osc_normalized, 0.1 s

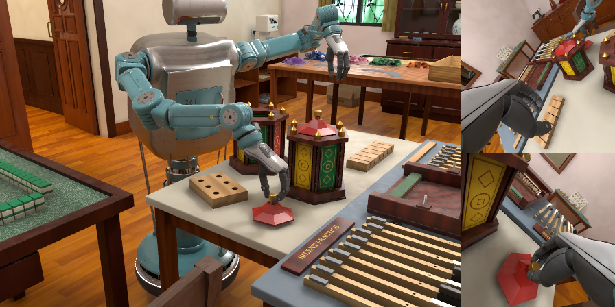R 744 -149 66, 0 0 -100, 96 27 0, 15, tips 15 32 125, 24 62 125, 6 62 126. L 483 358 282, 0 0 -100, -97 26 0, 32, tips 15 -23 124, 24 -71 125, 7 -71 125. Base. Camera 1496 -813 544, -77 54 -34, 58 81 -1

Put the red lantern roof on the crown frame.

[0.000, 0.000, 0.024, 0.000, 0.000, 0.000, 1.00, 0.000, 0.000, 0.000, 0.000, 0.000, 0.000, 0.000, 0.000, 0.000, 0.000, 0.000, 0.000, 0.000, 0.000, 0.000, 0.32, 0.000, 0.000, 0.000, 0.000, 0.000, 0.000, 0.000, 0.000, 0.000, 0.000, 0.000, 0.000]
